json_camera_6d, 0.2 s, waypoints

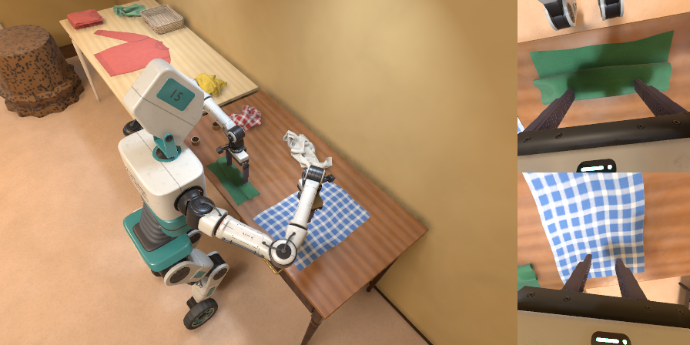R 190 173 1408, -4 64 77, 33 74 -59, 50. L -107 -2 1687, -3 64 77, -59 -63 50, 128. Base. Camera 2118, 3 -64 -77
{"right": {"position": [0.190, 0.173, 1.408], "rotation": [0.943, -0.230, 0.238, 0.329, 0.735, -0.593], "gripper": 0.050}, "left": {"position": [-0.107, -0.002, 1.687], "rotation": [-0.804, 0.440, -0.400, -0.593, -0.632, 0.499], "gripper": 0.128}, "base": [0.000, 0.000, 0.000]}

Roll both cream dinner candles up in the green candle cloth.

{"right": {"position": [0.190, 0.173, 1.408], "rotation": [0.943, -0.231, 0.238, 0.329, 0.735, -0.593], "gripper": 0.050}, "left": {"position": [-0.107, -0.001, 1.689], "rotation": [-0.804, 0.440, -0.399, -0.593, -0.632, 0.499], "gripper": 0.128}, "base": [0.000, 0.000, 0.000]}
